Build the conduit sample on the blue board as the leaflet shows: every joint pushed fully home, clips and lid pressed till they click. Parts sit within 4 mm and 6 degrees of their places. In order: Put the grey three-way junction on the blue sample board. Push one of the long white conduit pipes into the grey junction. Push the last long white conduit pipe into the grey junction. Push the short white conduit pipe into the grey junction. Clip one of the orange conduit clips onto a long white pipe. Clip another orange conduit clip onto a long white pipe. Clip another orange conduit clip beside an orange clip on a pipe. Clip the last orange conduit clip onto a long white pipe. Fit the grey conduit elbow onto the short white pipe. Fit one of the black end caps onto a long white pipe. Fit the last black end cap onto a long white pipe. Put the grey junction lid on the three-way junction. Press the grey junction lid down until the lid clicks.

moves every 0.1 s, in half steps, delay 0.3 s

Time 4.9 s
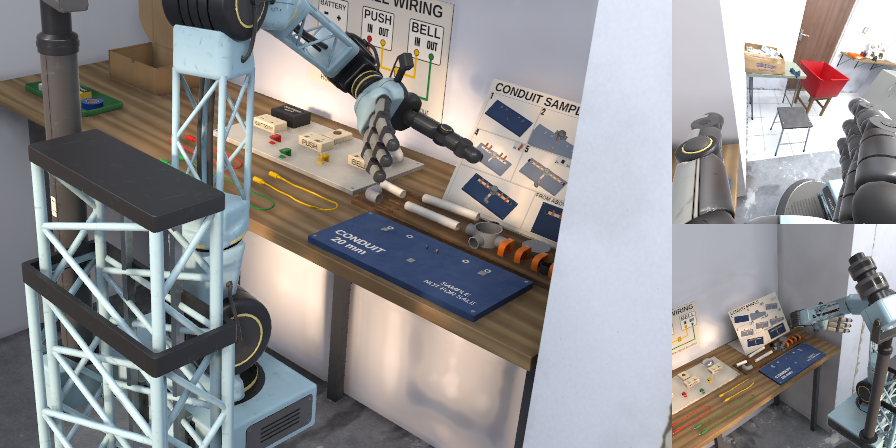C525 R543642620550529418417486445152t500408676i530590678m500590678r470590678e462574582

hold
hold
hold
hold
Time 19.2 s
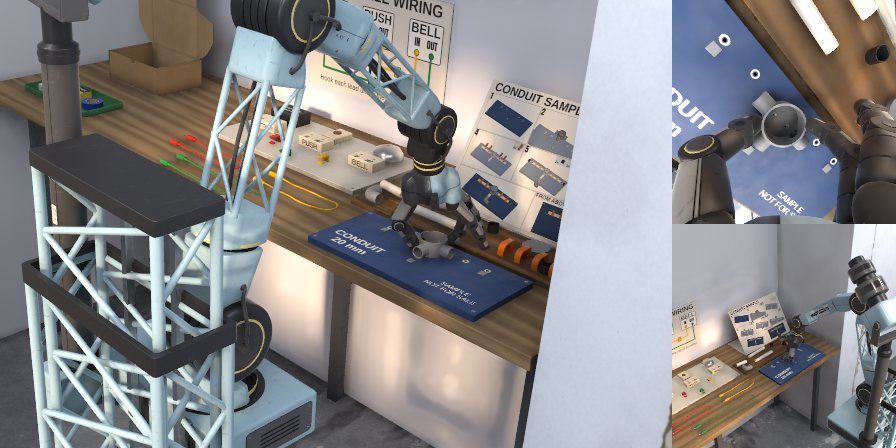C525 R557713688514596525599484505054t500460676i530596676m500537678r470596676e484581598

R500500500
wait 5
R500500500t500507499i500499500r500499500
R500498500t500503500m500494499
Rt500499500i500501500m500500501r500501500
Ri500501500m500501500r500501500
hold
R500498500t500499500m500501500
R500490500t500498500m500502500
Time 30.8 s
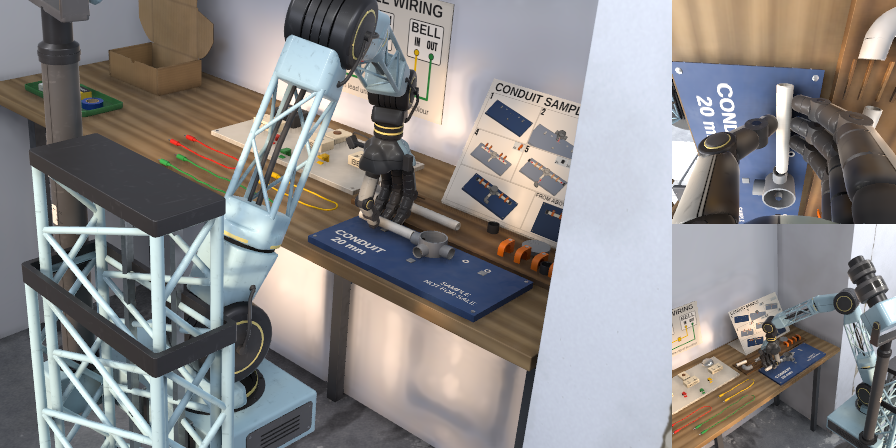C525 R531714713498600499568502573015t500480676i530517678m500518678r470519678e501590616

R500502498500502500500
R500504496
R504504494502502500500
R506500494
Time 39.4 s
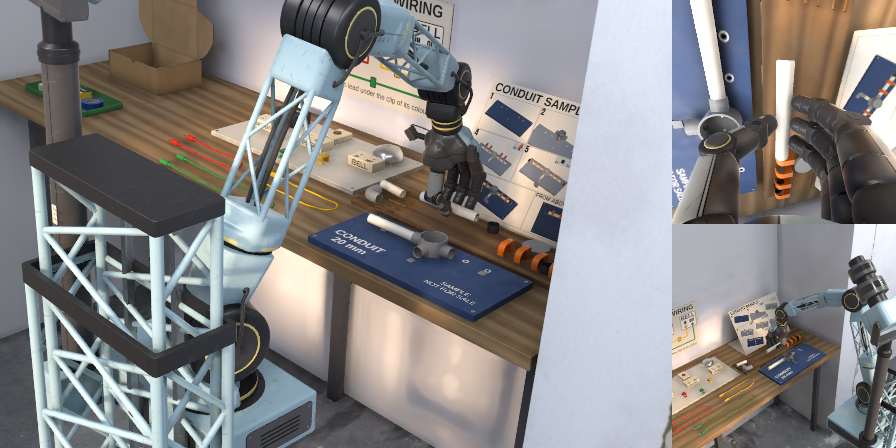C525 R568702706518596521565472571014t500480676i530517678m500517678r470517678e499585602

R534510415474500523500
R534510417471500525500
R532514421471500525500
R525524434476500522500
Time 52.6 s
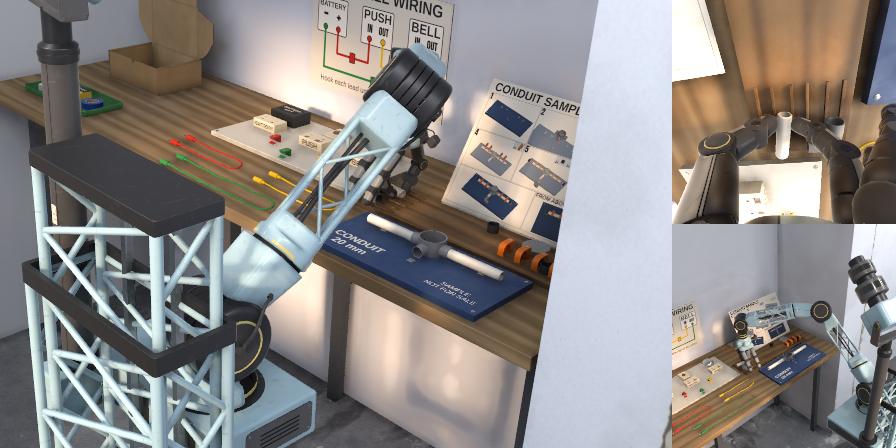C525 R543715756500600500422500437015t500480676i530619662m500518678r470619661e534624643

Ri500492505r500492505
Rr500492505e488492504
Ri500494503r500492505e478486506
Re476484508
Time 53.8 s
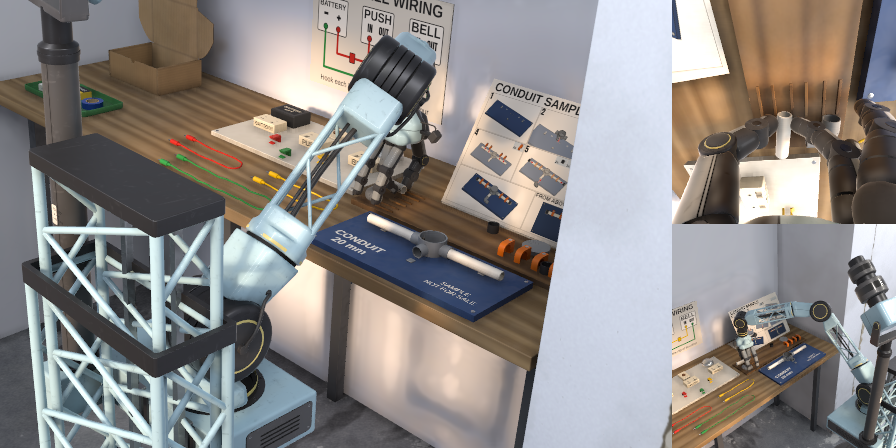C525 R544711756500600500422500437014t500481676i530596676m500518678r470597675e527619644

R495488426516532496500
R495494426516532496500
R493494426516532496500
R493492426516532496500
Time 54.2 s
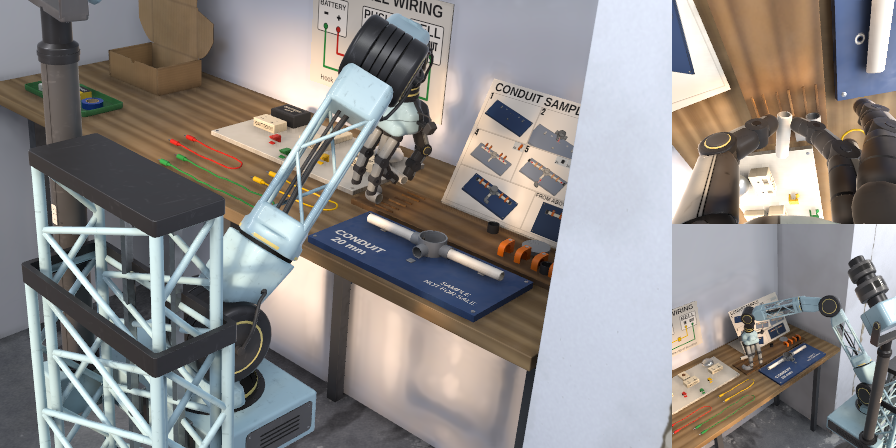C525 R543703746504600507413507451014t500481676i530595676m500518678r470595676e522606631

R495492426516532498500
R495492428516532500500
R495494428516532502500
R493494426514532502500
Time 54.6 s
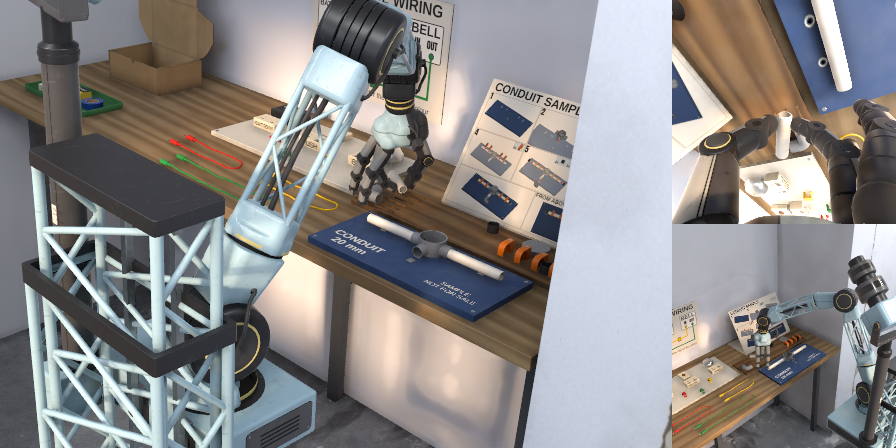C525 R542702731510598517405514474014t500481676i530595676m500518678r470595676e511592613

R493498424510534506500
R493500426502534510500
R497504428496532514500
R497504430492532516500
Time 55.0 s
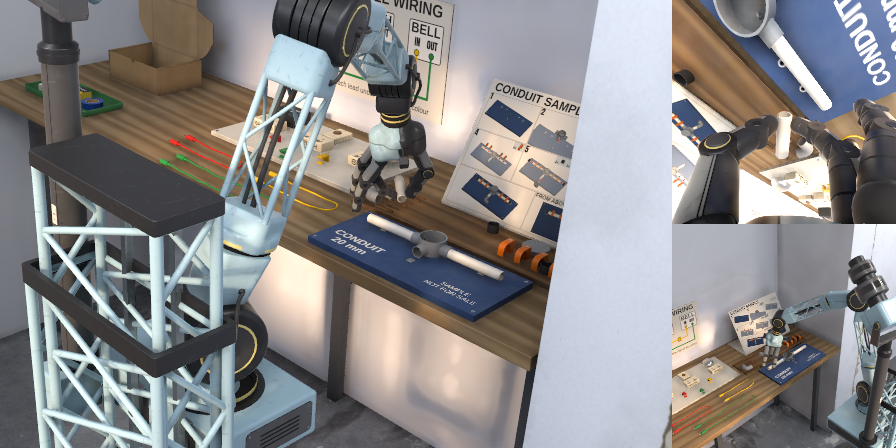C525 R541701716515595526401515499014t500481676i530595676m500518678r470595676e496584599

R497504430490532516500
R495506430488532516500
R495506432488532514500
R497506432488532514500
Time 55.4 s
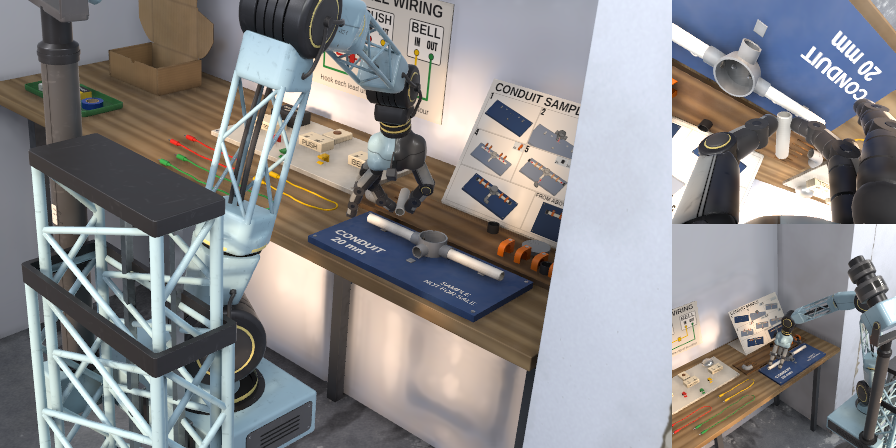C525 R540701700512597522403507524014t500481676i530595676m500518678r470595676e486580592

R497504430486532514500
R497506430486534512500
R495510436486532510500
R495522446488526508500
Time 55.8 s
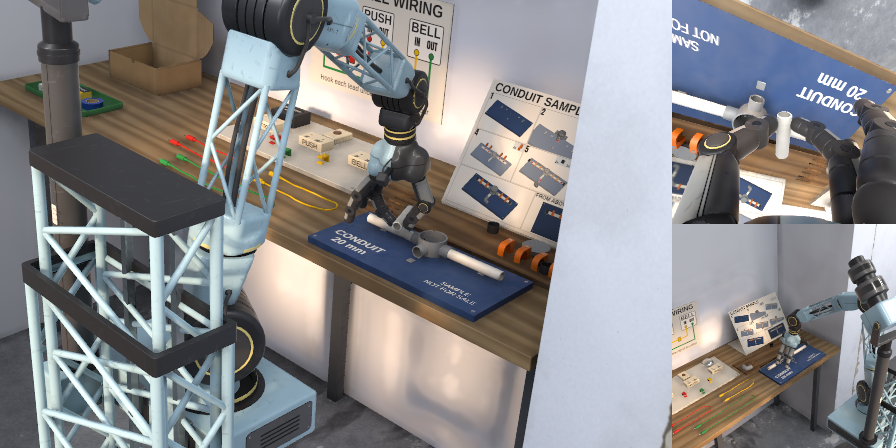C525 R539702685507599512411500546014t500481676i530595676m500518678r470595676e481579589

R499536460490520506500
R500546478
R500542494498502502500
R500524500
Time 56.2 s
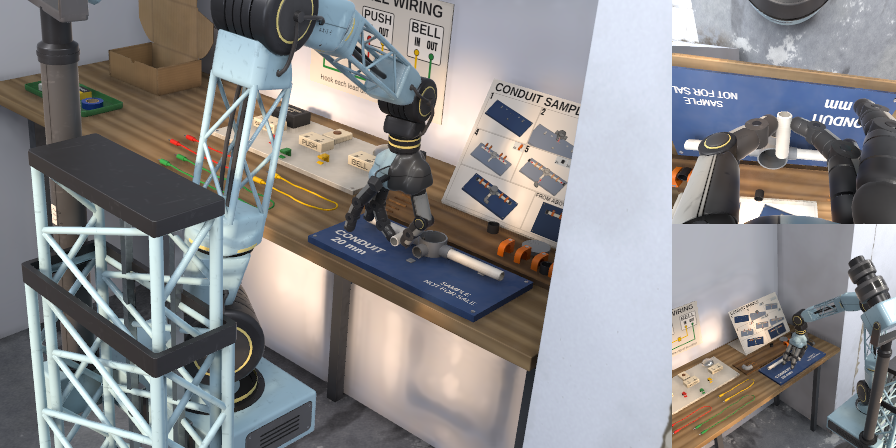C525 R538704673502600503422499563014t500481676i530595676m500518678r470595676e479578587

hold
hold
hold
hold
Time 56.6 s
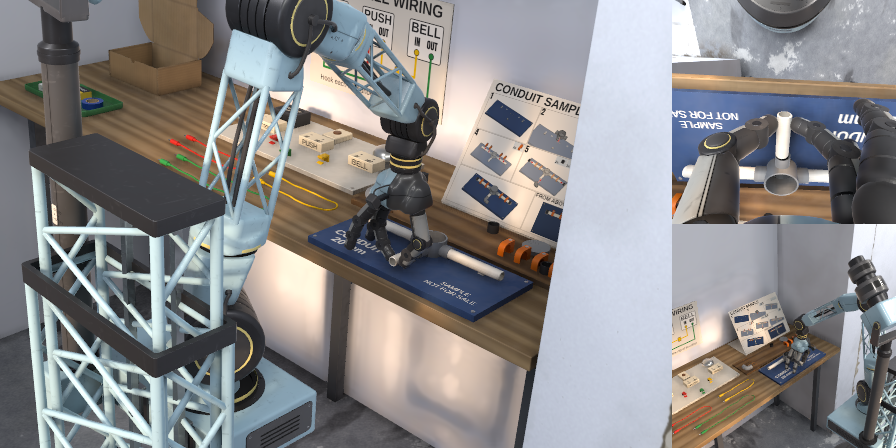C525 R538713669499600500427500568014t500481676i530595676m500518678r470595676e483579589

R500502502
R500506502
R500508502
R498506502
R502504504
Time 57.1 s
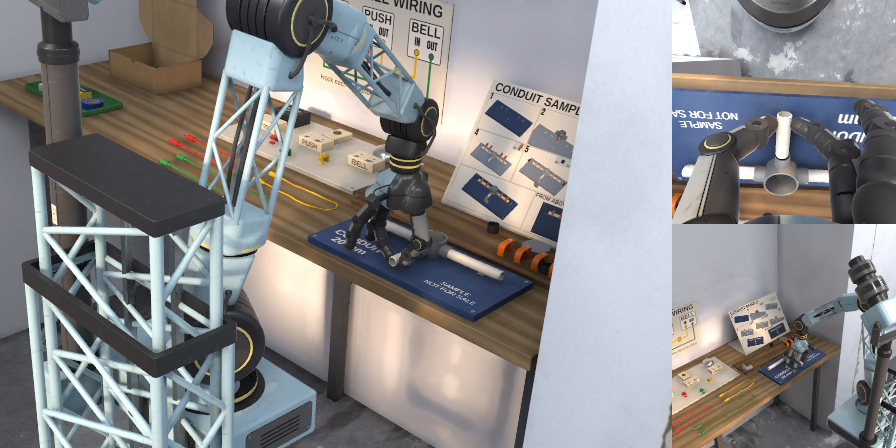C525 R538713669500600500426500568014t500481676i530595676m500518678r470595676e483579589

R506502506
R508500508
R508500508
R508500508
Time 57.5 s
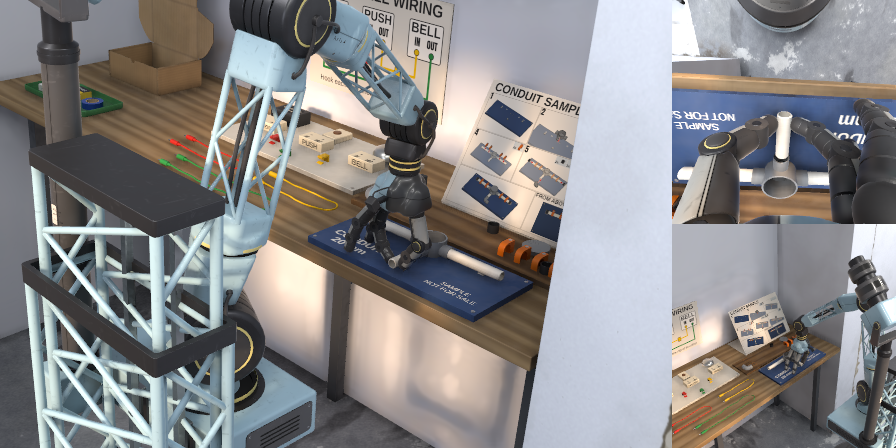C525 R538714669500600500426500568014t500481676i530595676m500518678r470595676e485579590

R508500508
R508500508
R508500508
R508500508
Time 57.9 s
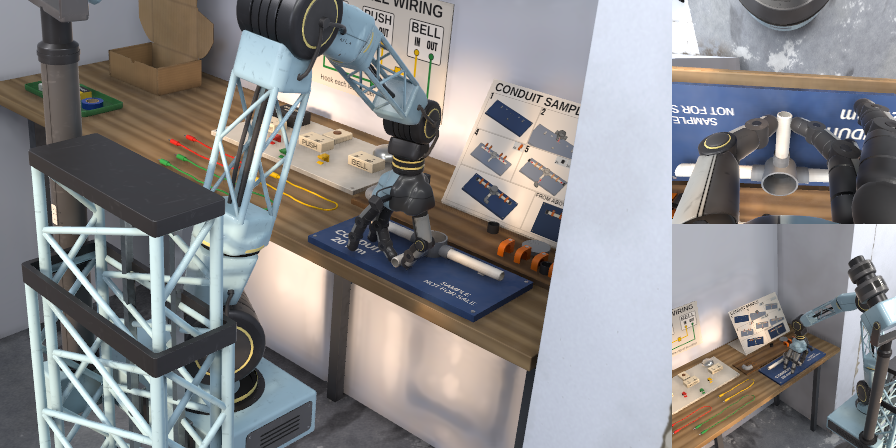C525 R540714671499600500426500568014t500481676i530595676m500518678r470595676e487580591

R508500508e502502508
R508500508
R508500508
R508500506
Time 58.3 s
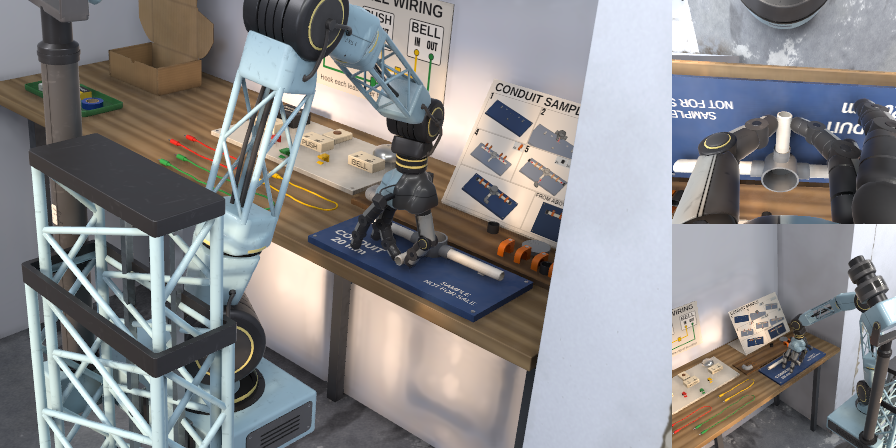C525 R541714673499600500426500568014t500481676i530595676m500518678r470595676e489581592

R500500500
hold
hold
hold
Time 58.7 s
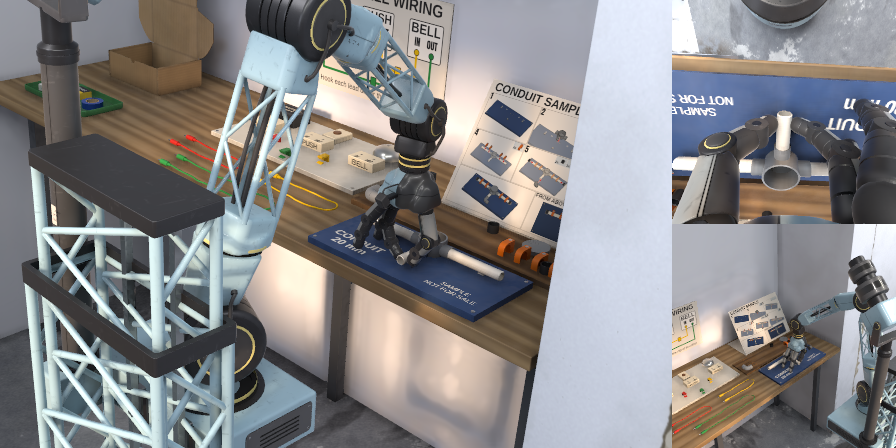C525 R542715674499600499426500568014t500481676i530595676m500518678r470595676e490581593

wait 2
Rt500507497m500489496
R502500502t500503499m500496499
Rt500499500m500501500
hold
Rt500499500
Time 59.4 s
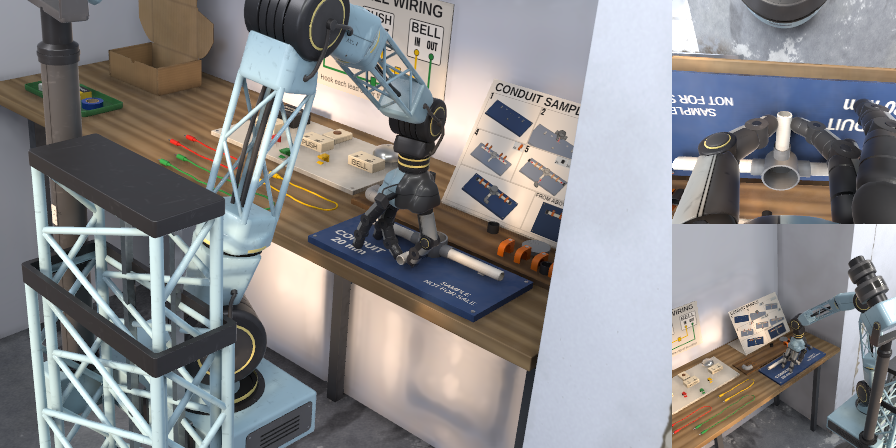C525 R542714674499600500426500568014t500480676i530595676m500518678r470595676e489581593

R500498502t500499500m500500499
R500486502t500497500m500502500
R500474500t500492500i500508496m500507500r500508496
R498460498t500493500i500516491m500506500r500518490
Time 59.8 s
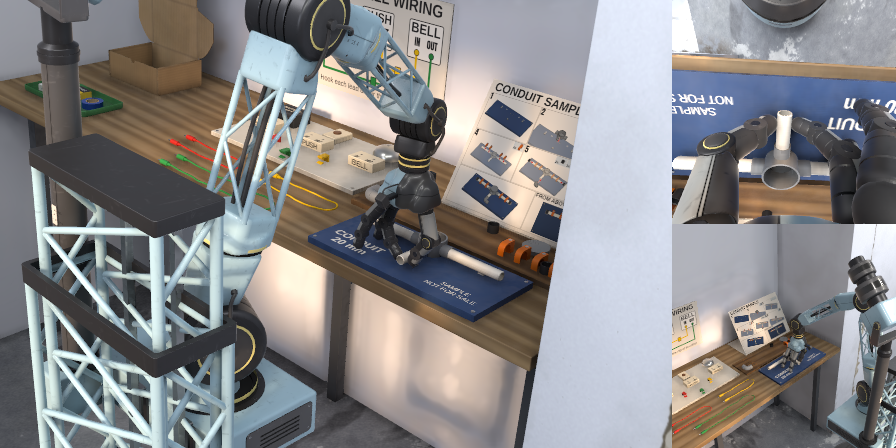C525 R543714674499600500426500568018t500479676i530595676m500520678r470595676e489581593

R498456498t500496500i500517490m500504500r500520488
R498468498i500516490r500518488
Ri500512492r500512491
R500500500500500500500i500510492r500507494
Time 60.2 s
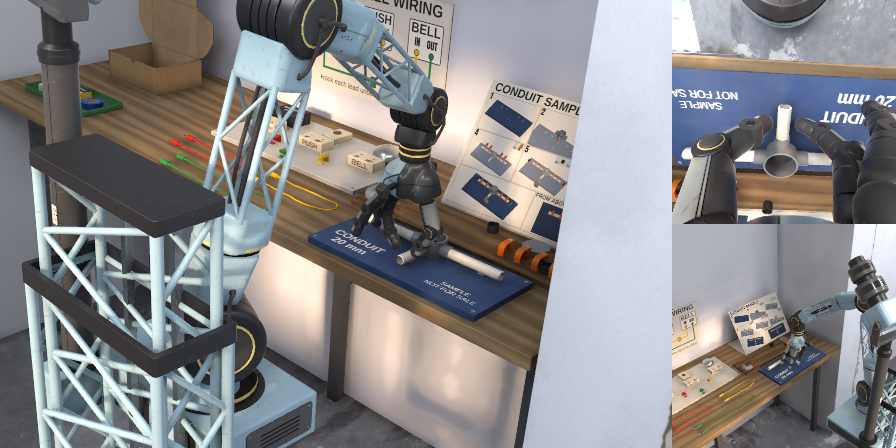C525 R542708674500600500426500568030t500473676i530606670m500525678r470608670e487580592

Ri500506495r500504496
R502498500502502500500t500498500m500502500
R518496504506514496500t500494500i500502498m500506500
R532492509510528490500t500491500m500509500
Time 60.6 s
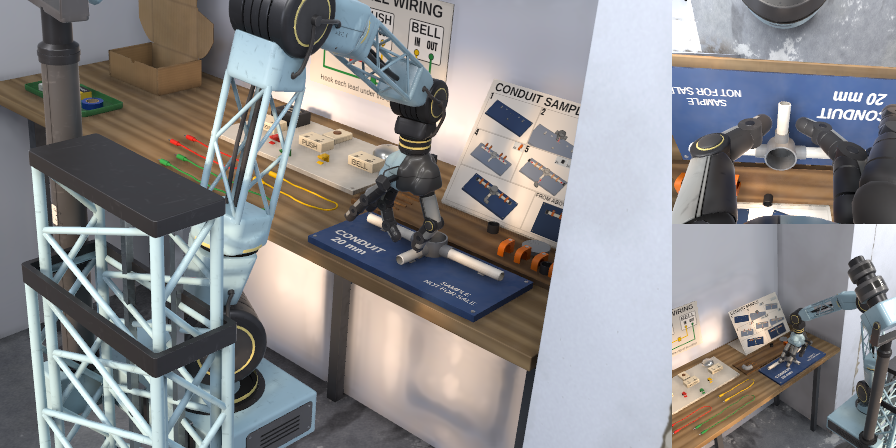C525 R542706674500600500426500568030t500472676i530621660m500526678r470622659e484580590

R538490513512534488500
R538490513514536490500
R540492513516536490500
R540492513518534490500
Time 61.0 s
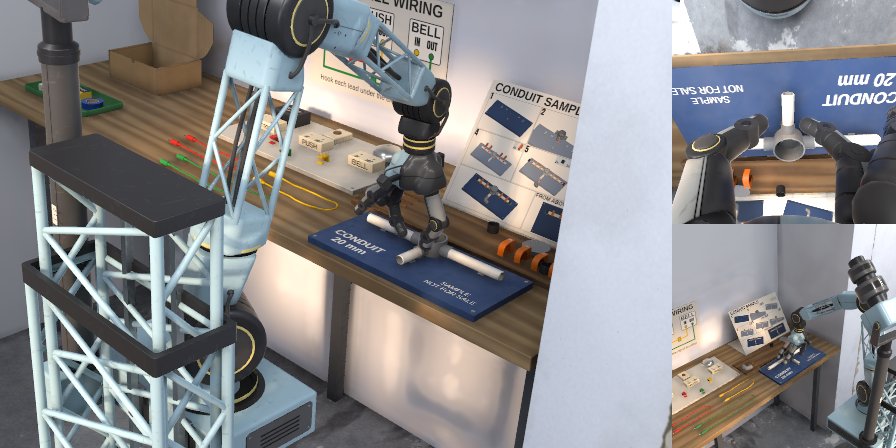C525 R547704675504600505436499577043t500466676i530624657m500532678r470624657e483579590

R538492513518534492500
R538490511518534494500
R538490513518534494500
R540492513518534494500
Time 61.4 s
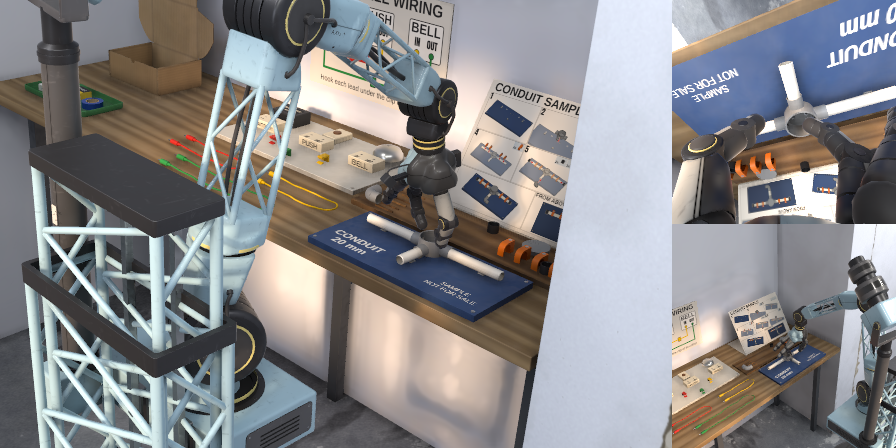C525 R555703678513598514458493590049t500463676i530624657m500535678r470624657e482579589

R542494513516534496500
R542494515514536500500
R542496515510536506500
R544500515506536512500
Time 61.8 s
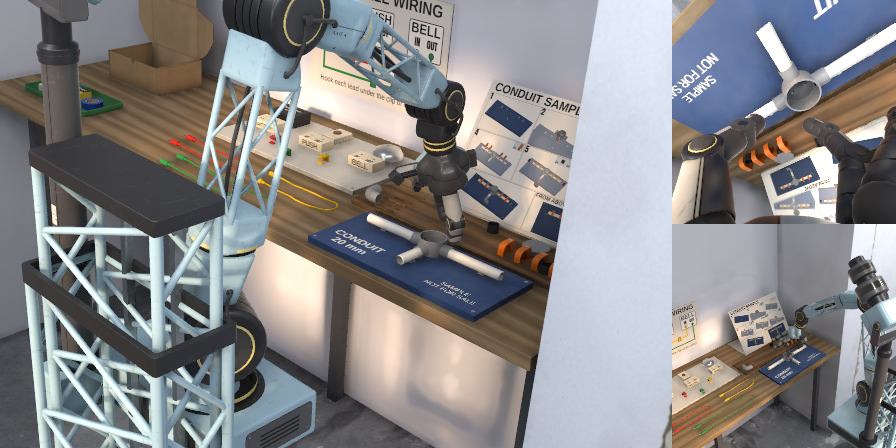C525 R563701681520596521479483596049t500463676i530624657m500535678r470624657e482579589

R546502517502534516500
R544502517498534516500
R542504517496534516500
R542504515496534516500
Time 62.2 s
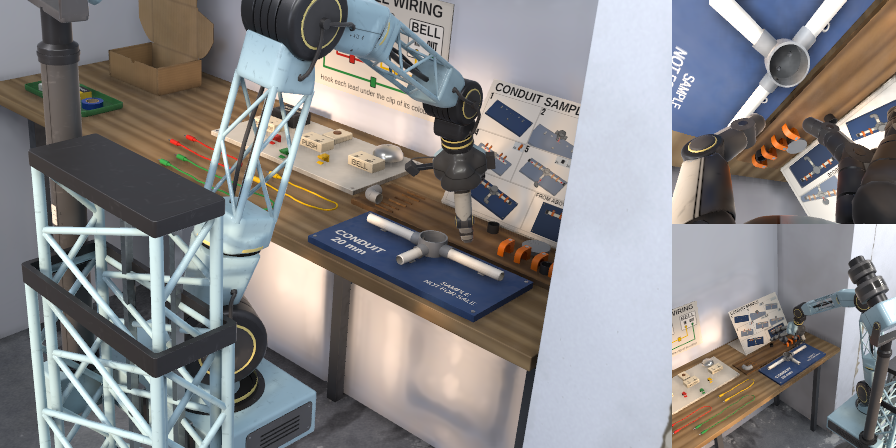C525 R573700685520595522510476597049t500463676i530624657m500535678r470624657e488581592

R544504515496534516500
R542504517494536516500
R542504517492536514500
R542506517492534514500
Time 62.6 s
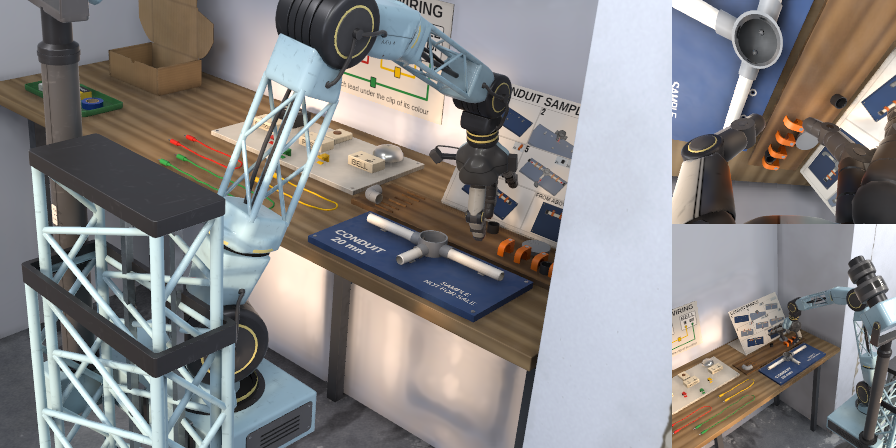C525 R582701688513598514537482591049t500463676i530624657m500535678r470624657e500585598

R538510515494530512500
R532516513494526508500
R518512506496516504500
R506504502
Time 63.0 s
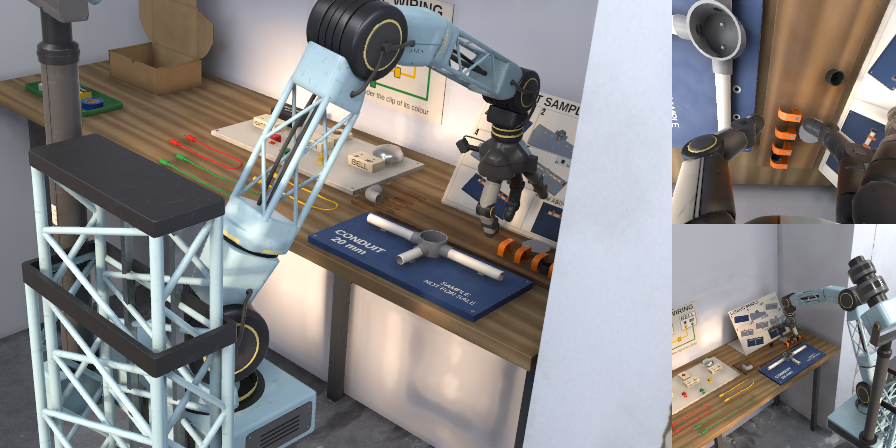C525 R590702691505600506560492579049t500463676i530624657m500535678r470624657e511591607

hold
hold
R502518500
R506532500
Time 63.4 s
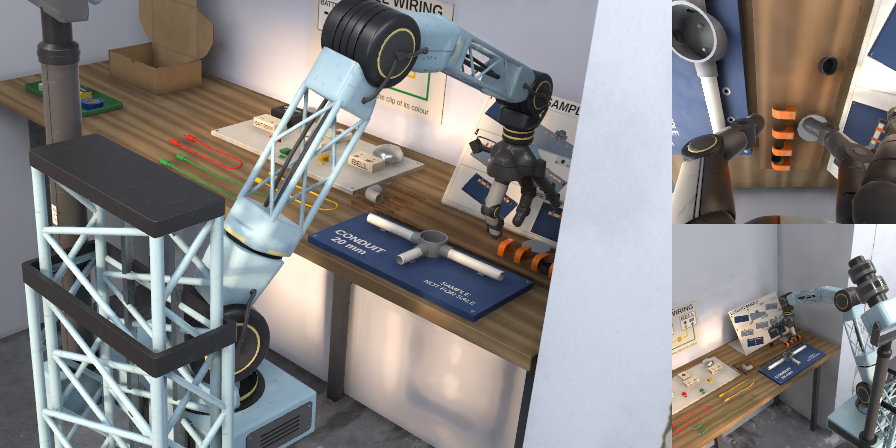C525 R594704692502600503568496573049t500463676i530624657m500535678r470624657e516595611

R506540500
R502536500
R500528500
R500520500
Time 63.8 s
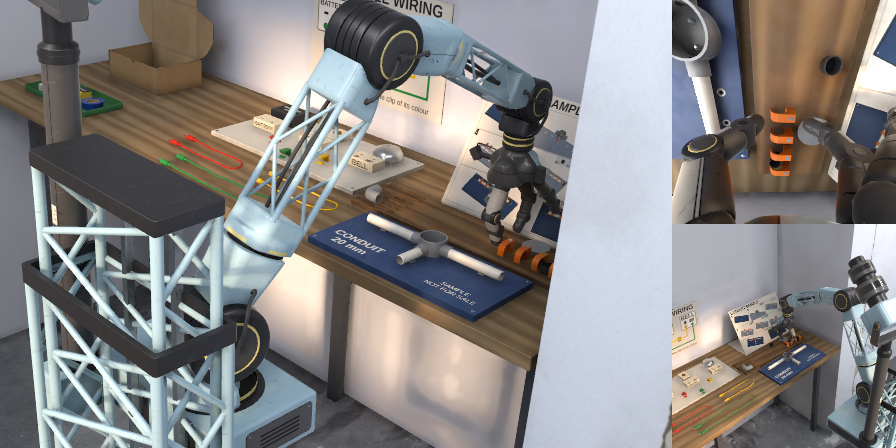C525 R594708693502600503568496573049t500463676i530624657m500535678r470624657e518596612

R500510500
hold
hold
hold
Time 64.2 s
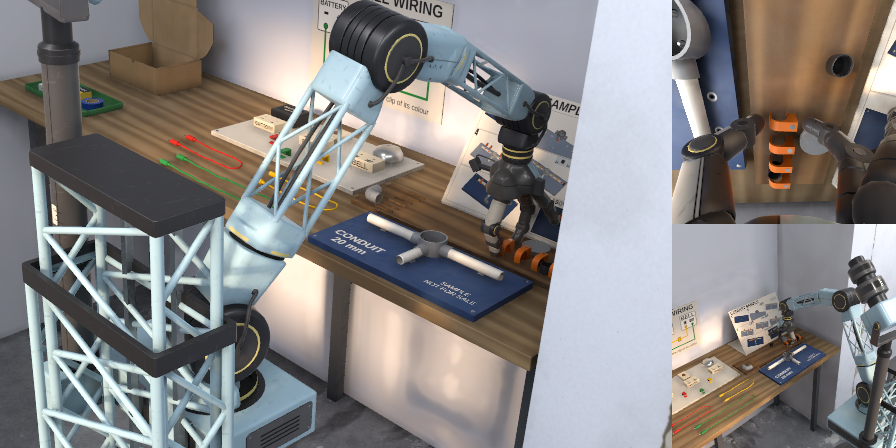C525 R594714693502600503568496573049t500463676i530624657m500535678r470624657e519597613

Rt500504500m500497500
Rt500507500m500494500
Rt500510500m500491500
Rt500506500m500490500
Rt500503499i500499501m500496499r500499501
Rt500505498i500495505m500493498r500495504
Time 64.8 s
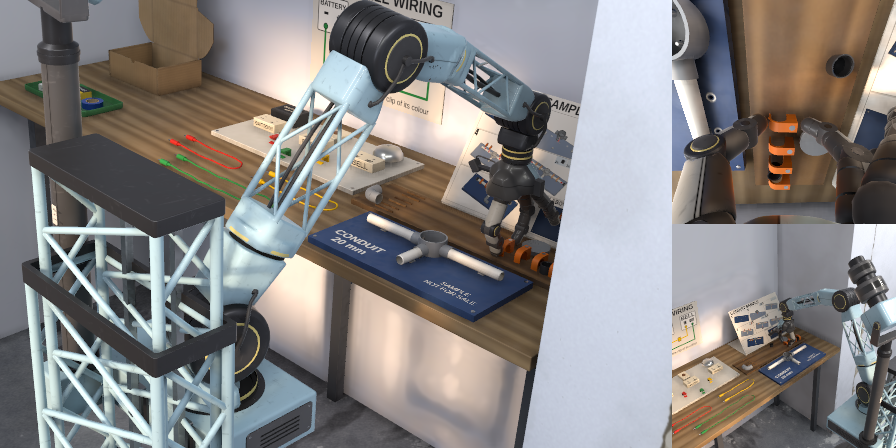C525 R594714693502600503568496573044t500466676i530624657m500533678r470624657e519597614

Rt500509497i500493506m500488496r500493506
Ri500493506r500492506
Rt500510497i500492506m500487496r500492506
Ri500492506r500492506
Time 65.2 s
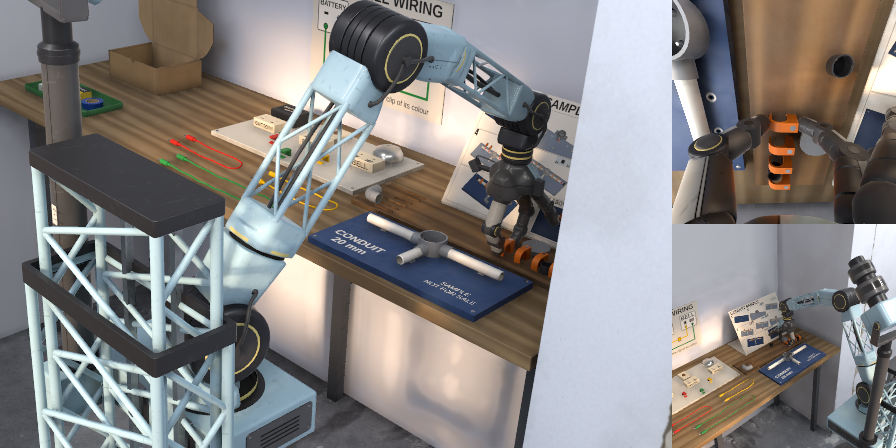C525 R594714693502600503568496573034t500470676i530623658m500527678r470623658e519597614

Ri500492506r500492505
Ri500492505r500492505
Ri500493504r500492505
R500498500i500495503r500492505
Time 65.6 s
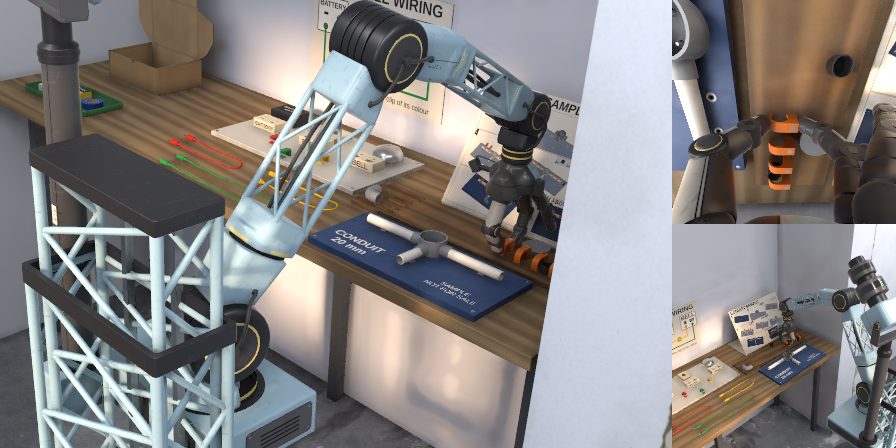C525 R594714693502600503568496573032t500471675i530612667m500526677r470612667e519597614

R500494500i500494503r500492504
R500488500i500494503r500492504
R500482500
R498472498i500496502
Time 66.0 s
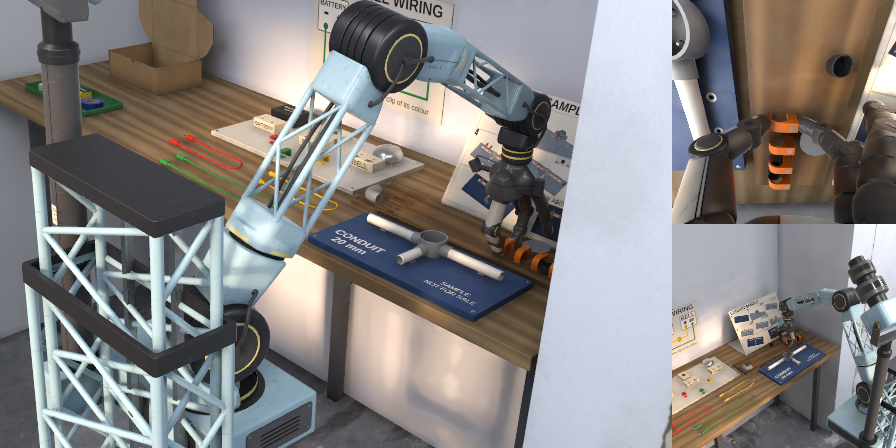C525 R594714693502600503568496573032t500471675i530604672m500526677r470602673e519597614

R496456496500500498500i500496502r500498501
R480452486504500494500e469472463
R455464471512500486500e443454431
R433482457512500486500e427450425
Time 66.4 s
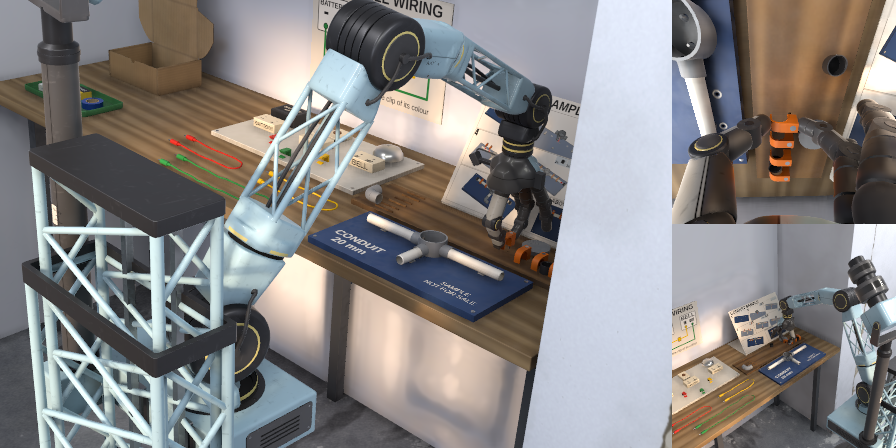C525 R594710692502600503568496573032t500471675i530598675m500526677r470595676e518596613

R423492452
R427502457496498506500
R435508459486498518500
R451518469484498520500
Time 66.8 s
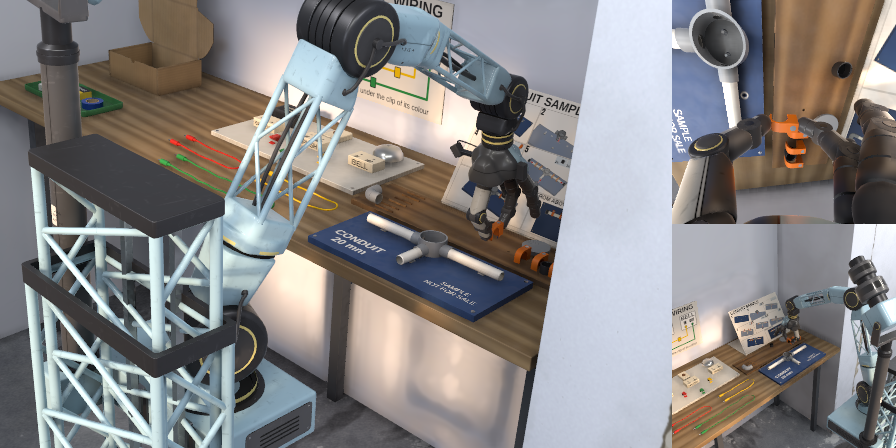C525 R586703687510599510567486573032t500471675i530596676m500526677r470595676e508588601

R474532485488500512500
R490532496494500506500
R498518500
hold
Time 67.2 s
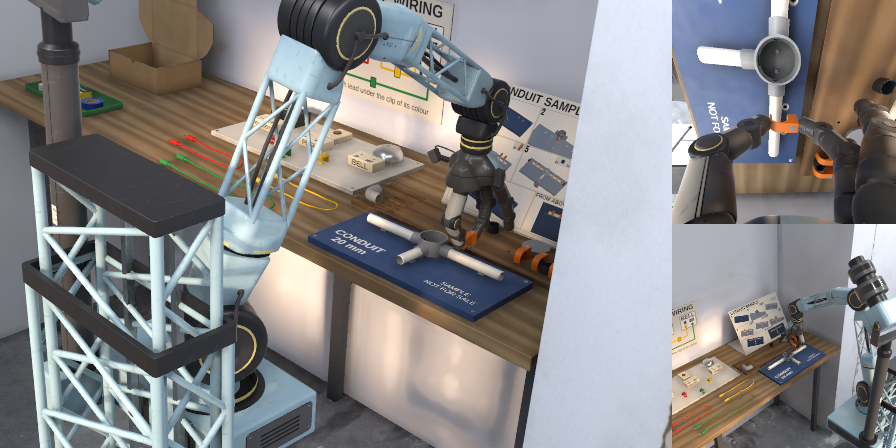C525 R572706678502600503567497574032t500471675i530596676m500526677r470595676e501585598

hold
hold
R500506498500502500500t500515496i500501499m500478493r500502499
R500512498t500520493m500471488
R500514500t500520493i500500499m500470488r500501500
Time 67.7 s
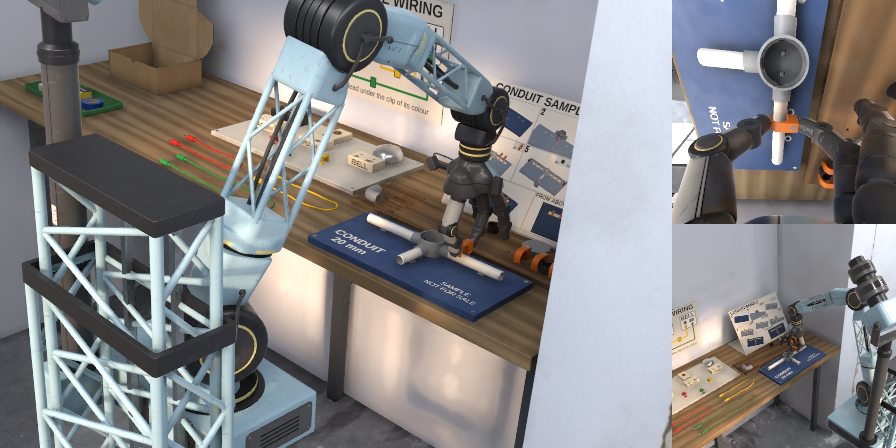C525 R571709678500600501567499574032t500471675i530596676m500526677r470595676e503586599

R500510500t500521493i500499500r500499500
R500508500i500499501m500470488
R500508500i500499501
R500506500
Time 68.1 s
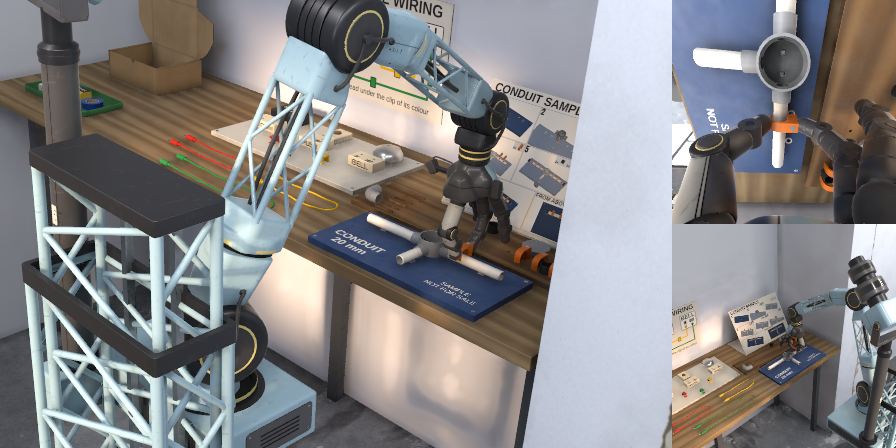C525 R571711678500600501568499574030t500472675i530596675m500526677r470596676e504586600

hold
hold
R500500500
R500504500500502502500
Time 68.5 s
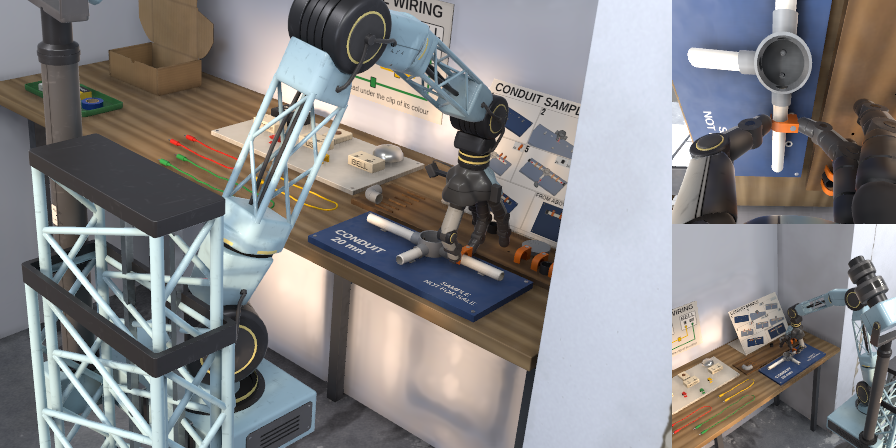C525 R571713678500600501568499574030t500473675i530595676m500526677r470595676e504587600

R500508500
R502510500498500502500
R500510500
R500512500498500502500
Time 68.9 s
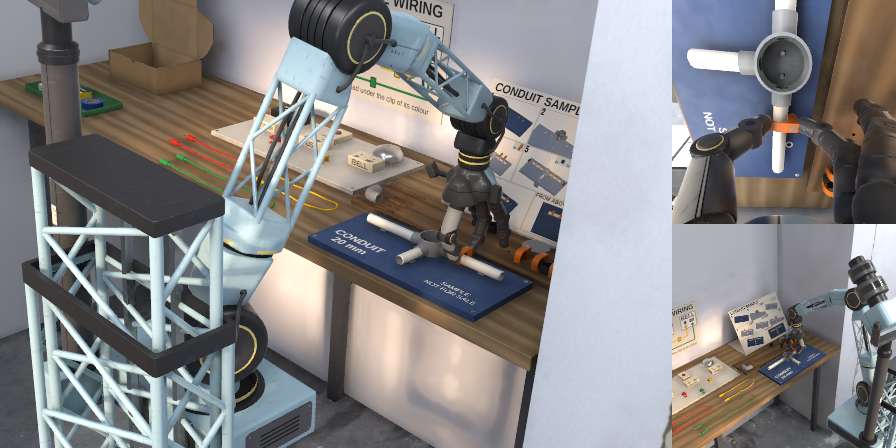C525 R571713678500600501568500573030t500473675i530595676m500526677r470595676e505587600

R500516500
R500518500498500502500
R500520500496500502500
R502524498
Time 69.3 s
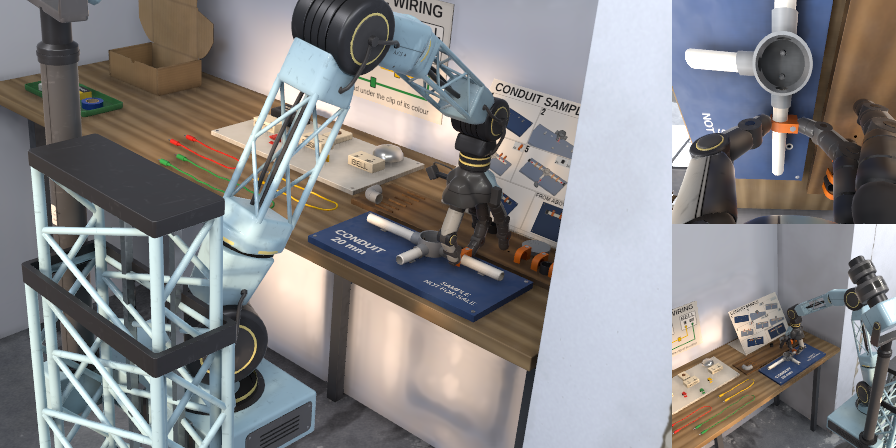C525 R571714678499600500568501573030t500472676i530595676m500525677r470595676e506587601

R500500500500500500500
hold
hold
hold
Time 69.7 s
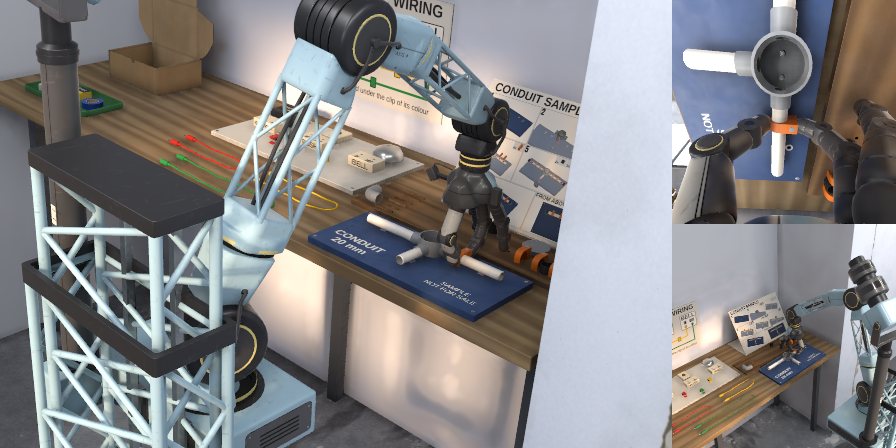C525 R571714678499600499568502573030t500471676i530595676m500525676r470595676e507588602

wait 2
R500502498498500502500t500514495m500480493
R500500498t500503499m500495499
R500500498t500499500m500500501
Rm500501500
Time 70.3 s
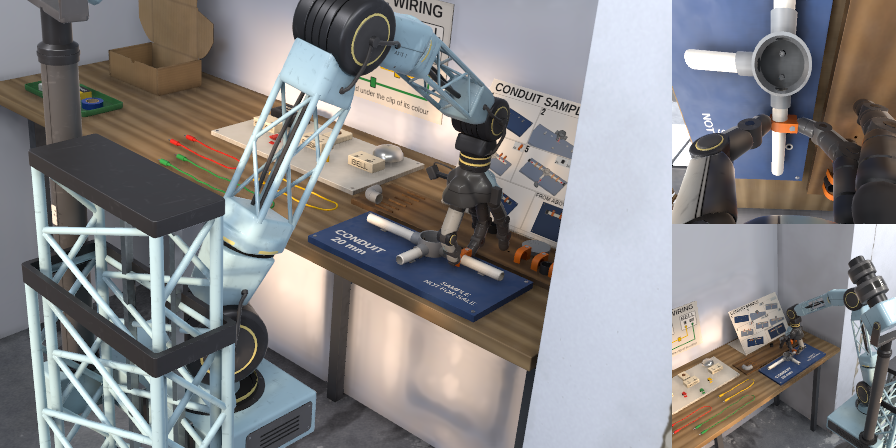C525 R571714678499600499568501573030t500472676i530595676m500525677r470595676e506588601

Rt500499500
R500498500t500499500m500500499
R500488500t500496500i500502499m500503500r500502499
R500476500t500493500i500513493m500507500r500513493
R500462500i500517491m500507501r500517491
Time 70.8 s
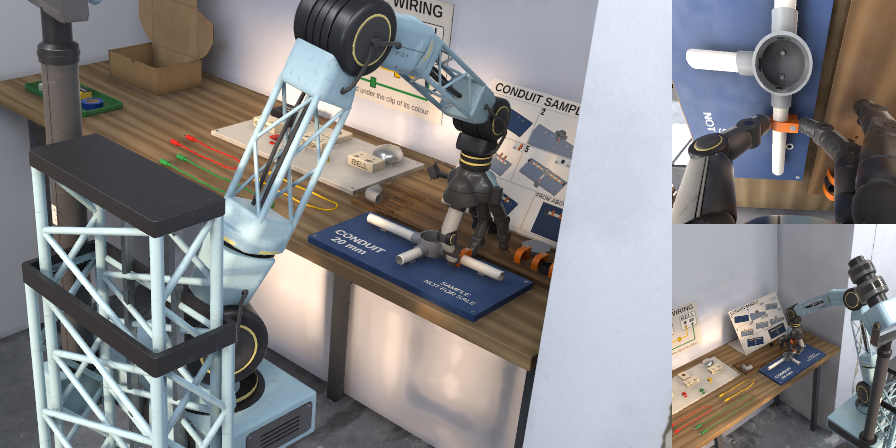C525 R571714678498600499568502573035t500470676i530595676m500528677r470595676e506588602

R500458500i500516490m500504501r500521487
R500470500i500516489r500516489
Ri500513490r500511492
Rr500507495
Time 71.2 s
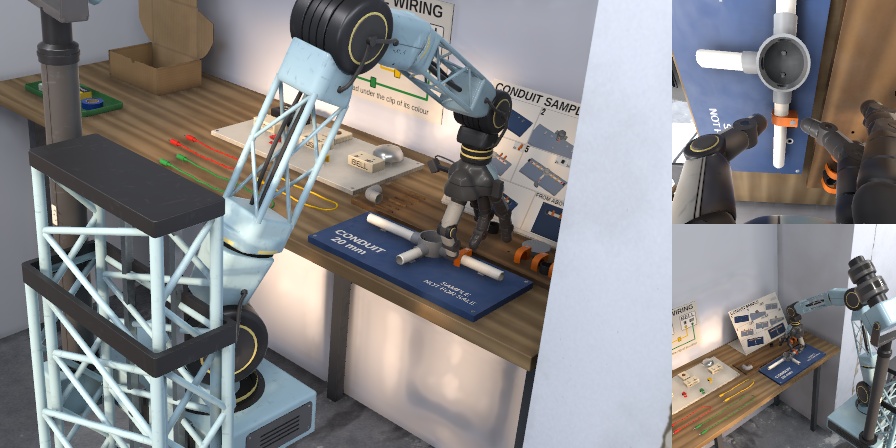C525 R571709678498600498568502573046t500465676i530606671m500534677r470605670e505587600

Ri500503497r500504497
R506498500502500498500i500503497
R534492501510500488500
R564484499518500478500i500505496
